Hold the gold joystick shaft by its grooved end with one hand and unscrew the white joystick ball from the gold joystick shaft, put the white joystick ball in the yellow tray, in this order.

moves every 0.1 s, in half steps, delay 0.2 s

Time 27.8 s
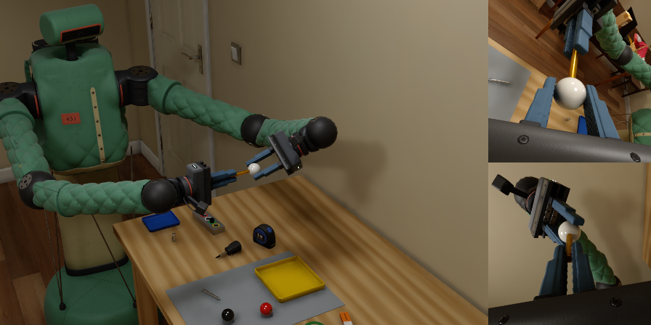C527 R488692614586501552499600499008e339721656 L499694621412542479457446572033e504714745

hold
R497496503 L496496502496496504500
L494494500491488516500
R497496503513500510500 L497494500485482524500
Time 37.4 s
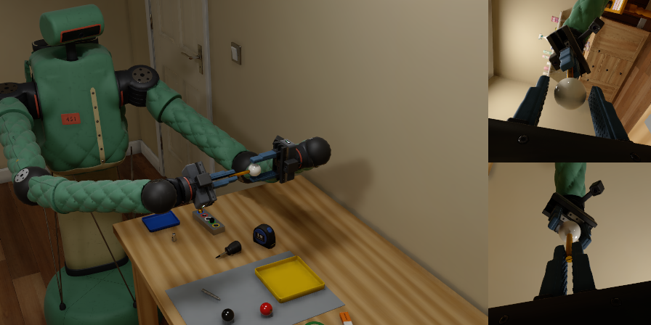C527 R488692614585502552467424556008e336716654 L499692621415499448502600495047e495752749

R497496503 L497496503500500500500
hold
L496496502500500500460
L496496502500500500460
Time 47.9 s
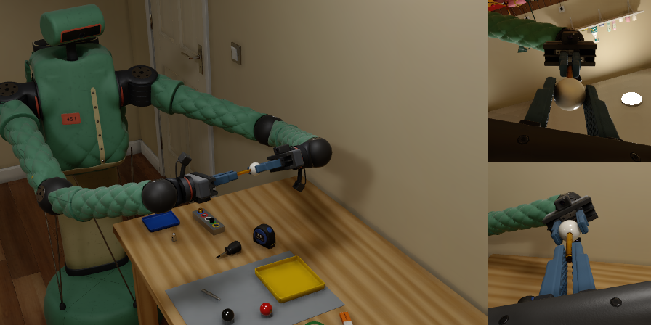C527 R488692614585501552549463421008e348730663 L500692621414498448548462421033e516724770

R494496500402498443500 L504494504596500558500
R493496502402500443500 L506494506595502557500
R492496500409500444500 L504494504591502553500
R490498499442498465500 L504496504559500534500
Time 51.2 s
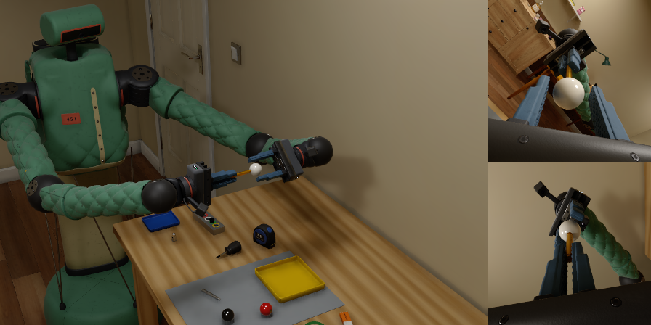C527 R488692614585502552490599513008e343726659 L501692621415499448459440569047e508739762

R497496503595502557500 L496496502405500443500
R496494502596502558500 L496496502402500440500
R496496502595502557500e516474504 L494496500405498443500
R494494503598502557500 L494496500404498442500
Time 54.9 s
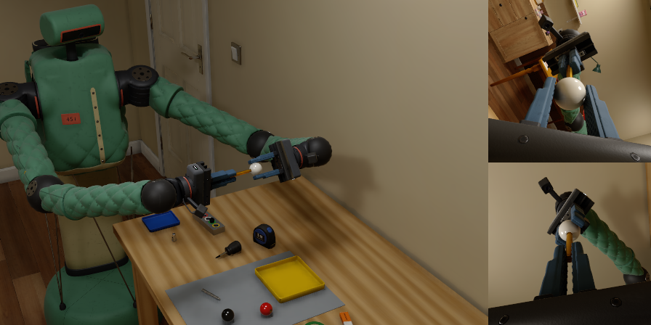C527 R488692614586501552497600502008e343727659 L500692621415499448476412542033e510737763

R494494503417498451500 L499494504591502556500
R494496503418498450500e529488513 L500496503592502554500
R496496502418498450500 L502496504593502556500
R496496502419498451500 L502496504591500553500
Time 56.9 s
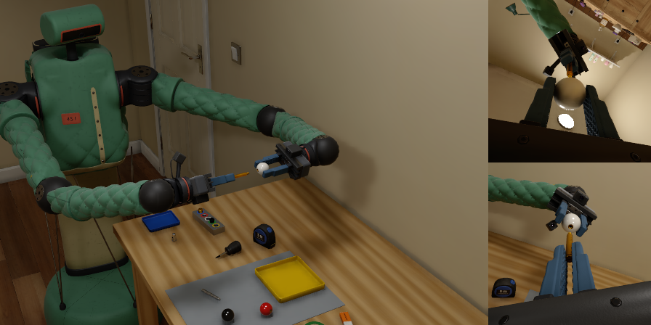C527 R486694613585507553548448430008e347729662 L505694624413503450549526417033e518716772

R494528494468496519500 L510538495501514467500
R494528497467496521500 L508542497503514467500
R496526499467496521500e523438502 L510538498502514469500
R496528499468496519500 L508538497502514469500
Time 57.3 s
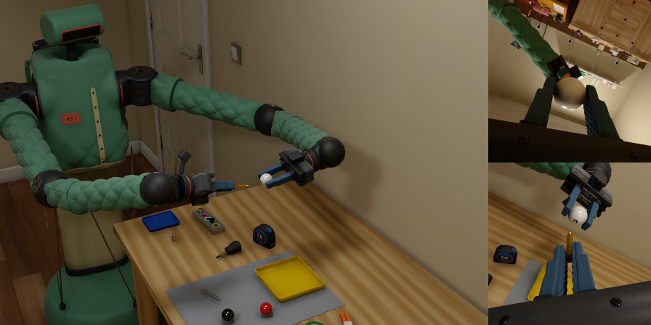C527 R486700611581529551557441443008e347721660 L507703622411521459545517412033e516712765

R496528499468496519500 L510540495501514467500
R497532500468494519500 L511540497501514467500
R499530501467496518500 L510540498502514469500
R499532504465496519500 L511540497503514467500
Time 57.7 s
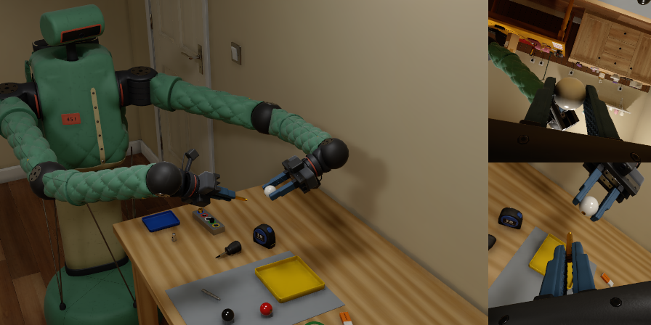C527 R486708610573552544568438460008e347714659 L510712621415542468538509408033e513707758

R499532504467496521500 L510538495502514466500
R499532504467494521500 L511540497502514466500
R499532504468496519500 L511538500502514469500
R500534506468496519500 L511538497502514469500
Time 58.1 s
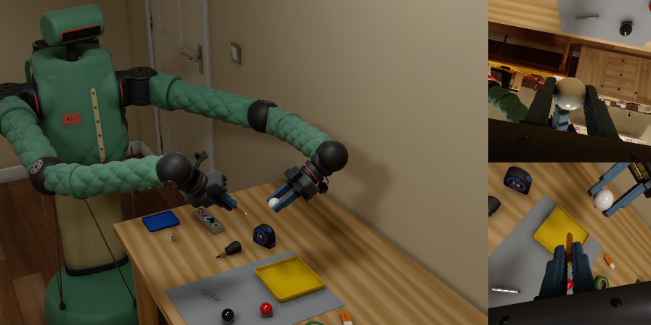C527 R487715610563571531577441478008e347710659 L513722620424561478530502405033e510703752

R502536504468496519500 L511538497501514467500
R502536504467496518500e532482516 L511540497501514467500
R500536506467496518500e530482515 L511540497501514467500
R497538506468496519500 L510538495502514469500
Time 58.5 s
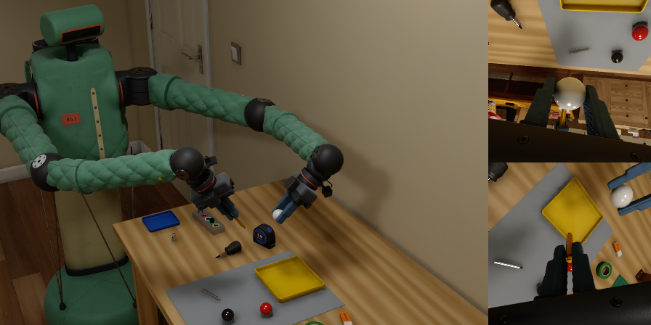C527 R488724611551585514586449494008e349707659 L516731619438577486520498402033e507700747

R499540507467496521500 L513538495502514469500
R502542507467494521500 L513540495501514467500
R502542507468494519500 L511538497501514467500
R502542507468496519500 L511536497501514467500
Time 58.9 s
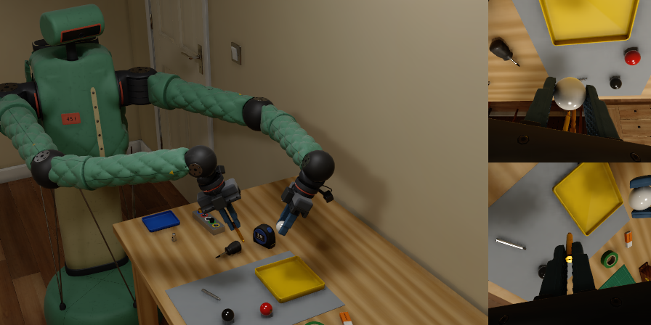C527 R488733611539592494592462508008e349705660 L520741618455589493508496400033e505698744

R499542507467496518500 L513538495502514469500
R500544508467496518500 L513538495502514469500
R500548506468496519500 L513540495502514469500
R502552507469496518500 L511544497501512470500
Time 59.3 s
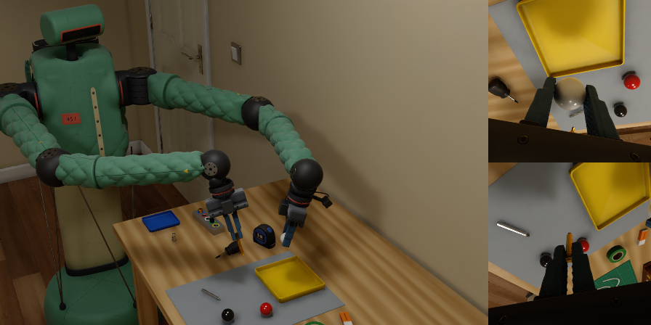C527 R489743612526593472596479519008e352705661 L523750617477597497497496400033e504697743

R500556508471496516500 L508548497501512473500
R497560506481498512500e536522526 L506550500501508482500
R497554503492498506500e530524523 L500544500
R497530500e525528521 L499526501
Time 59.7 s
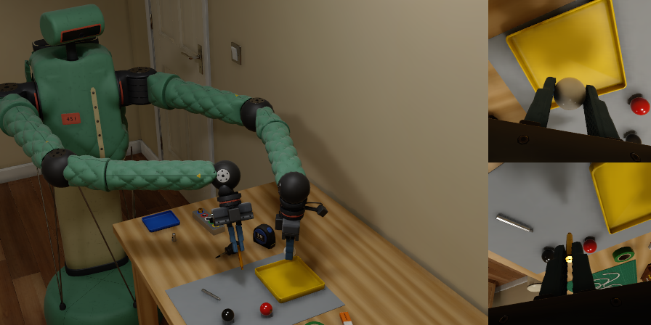C527 R490755613515586452597496525008e356707664 L526760616498600500487500401033e503698742

R497508503500500500500e523520519 L497504503499500499500
hold
L497494503
hold
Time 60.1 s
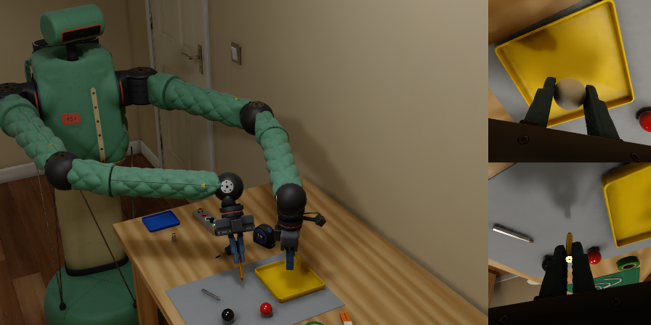C527 R490763613513585449597500525008e357709665 L526767615501600500485500401033e503700741

hold
R499498501
L499496501
hold
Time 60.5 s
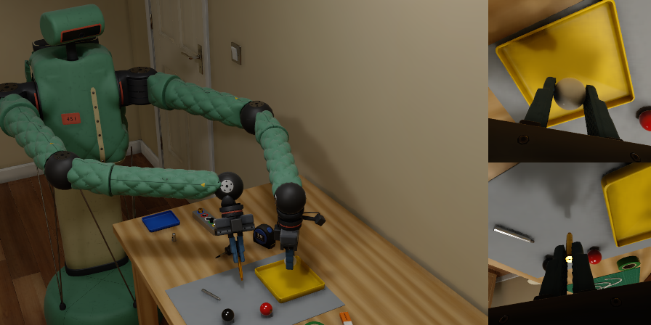C527 R490763614513585449597500525008e357709665 L526767615502600500485500401033e503700742

hold
hold
R499514501 L497506503
R497532503 L497518503
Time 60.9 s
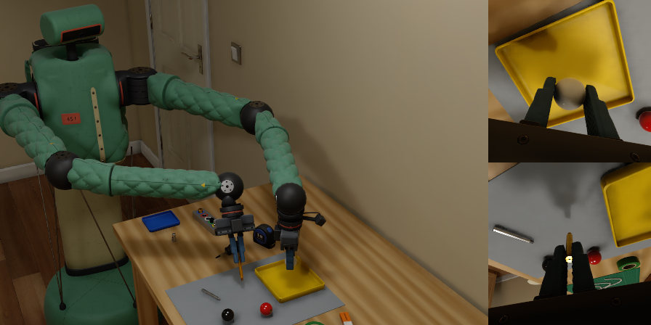C527 R490763614513585449597500525008e357709665 L527767615502600500485500401033e503700741

R496540507 L499528501
R495530509 L497528500
R493524516 L496526502
R491524521 L494520503
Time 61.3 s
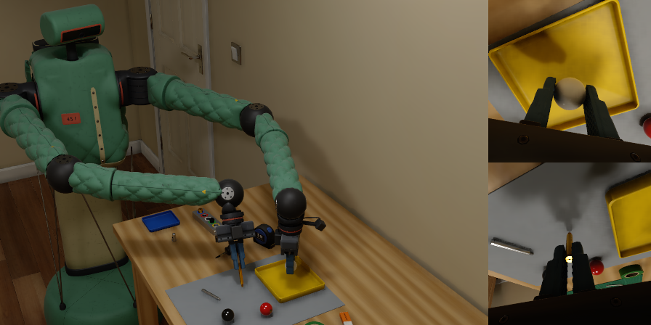C527 R490770614513585449597500525008e357713666 L527772615502600500485500401033e503702741

R491530521 L496516502
R492532520 L497514500
R492536514 L499512501
R495534509 L497510503
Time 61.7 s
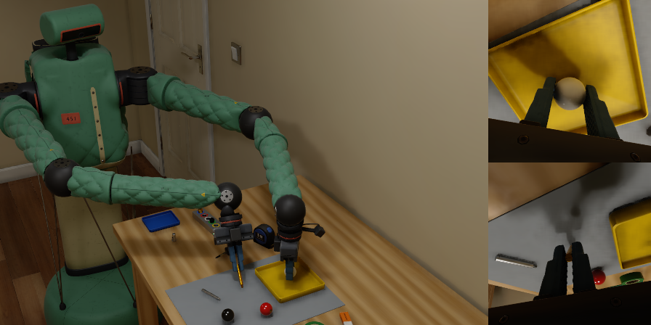C527 R489774619514584448597500525008e356716665 L527777616502600500485500401033e502705741

R496522504 L497504503
hold
R496502502
hold
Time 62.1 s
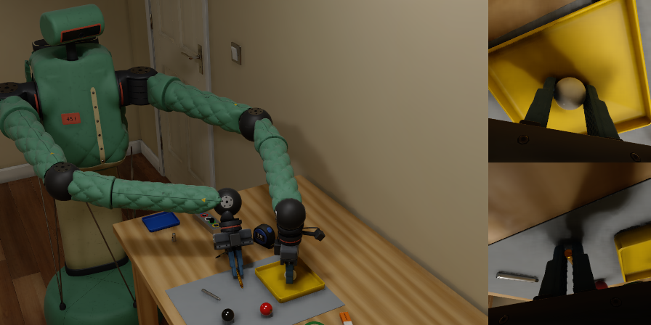C527 R488780620513584448597500525008e355719665 L527779616502600500485500401033e502706740

L497494500
hold
R497500500503500500532 L496496502500500500521
L497496503
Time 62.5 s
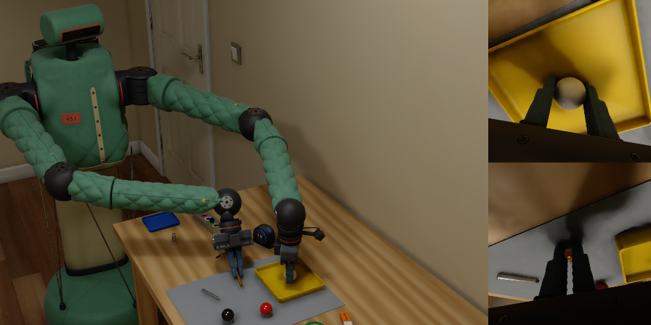C527 R488780620513584448597500525008e355719665 L527779615502600500485500401033e502706740

hold
R497498503500500500500
R499498501
hold
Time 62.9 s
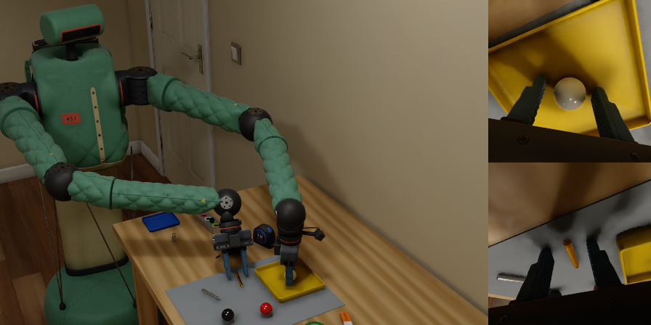C527 R488780620513585449597500525040e355719665 L527779615501600500485500401054e502706740

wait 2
R497494503 L499490501
R496484504 L499482501
R495470509 L496470502
R493458513 L494458503
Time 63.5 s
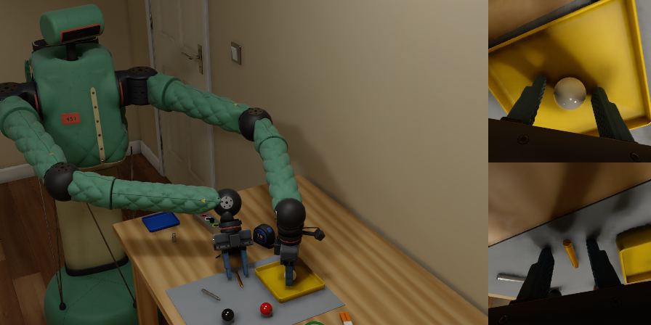C527 R488780620513585449597500525040e355719665 L527779615501600500485500401054e502706740

R491446519e509482503 L492446506
R485434527e500474497 L489434512
R481426537e497474494 L483424517
R476428543e496476493 L478420520
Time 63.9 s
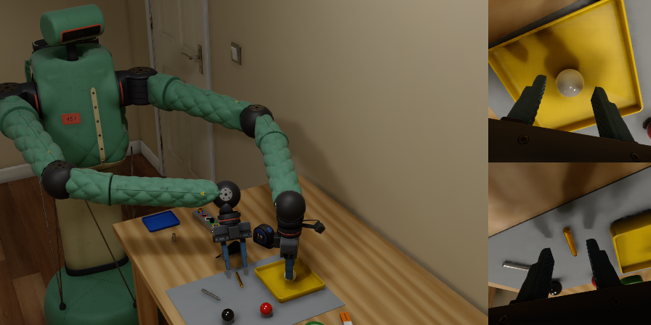C527 R487773623513585449597500525040e353716663 L526772616502600500485500401054e503703742

R476434540 L478426520
R480446533 L482442519
R486464520 L486462512
R492482509 L492482506
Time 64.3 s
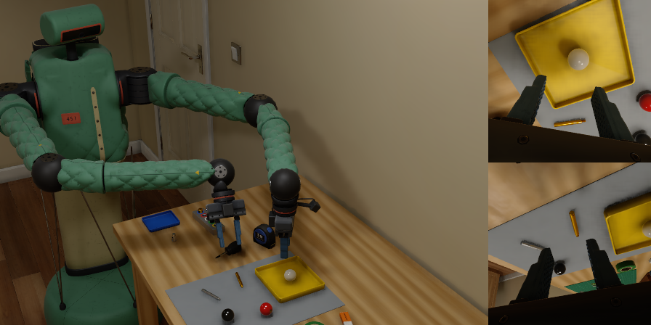C527 R483758631513585448597500525040e348708659 L522756619502600499485500401054e507695747

hold
hold
hold
hold
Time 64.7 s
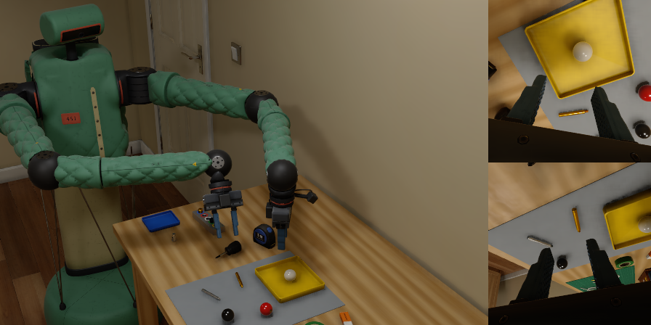C527 R481754633513585449597500525040e347706658 L521752621502600500485500401054e508693748

hold
R497494503 L497492503
hold
hold
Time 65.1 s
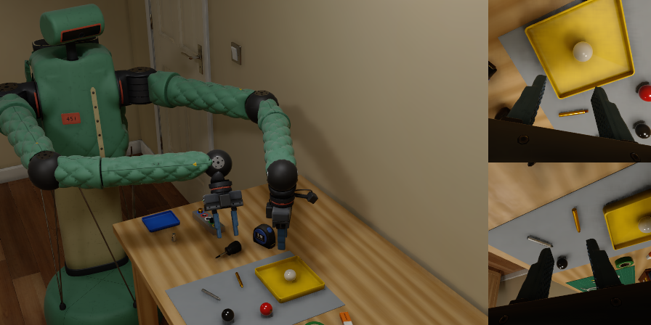C527 R481754633513585449597500525040e347706658 L521752621501600500485500401054e508693748

L496496502
hold
hold
L497496503
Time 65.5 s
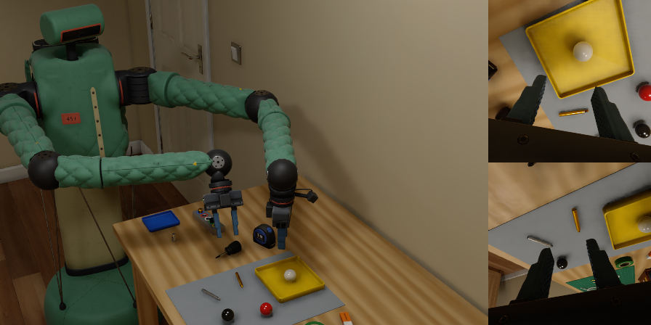C527 R481754634513585449597500525040e347706658 L521751621501600500485500401054e508693749

hold
hold
hold
hold
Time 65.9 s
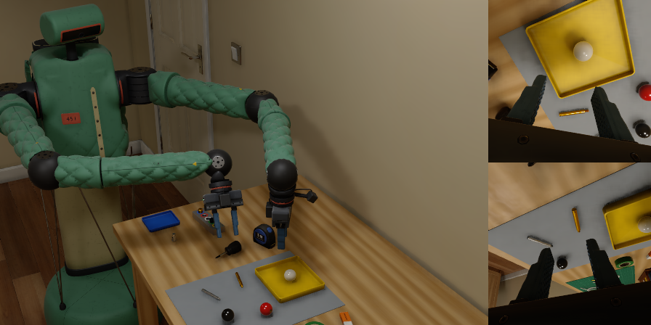C527 R481754634513585449597500525040e347706658 L521751621501600500485500401054e508693749

hold
hold
hold
hold
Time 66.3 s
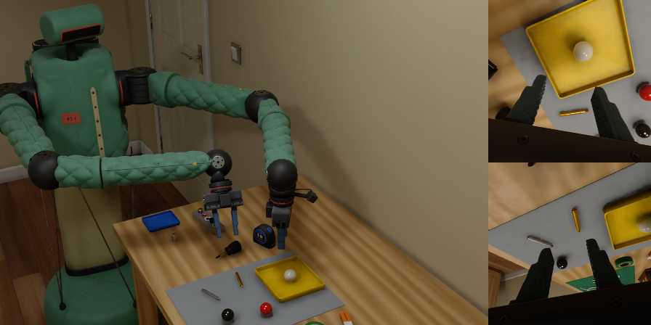C527 R481754634513585449597500525040e347706658 L521751621501600500485500401054e508693749

done
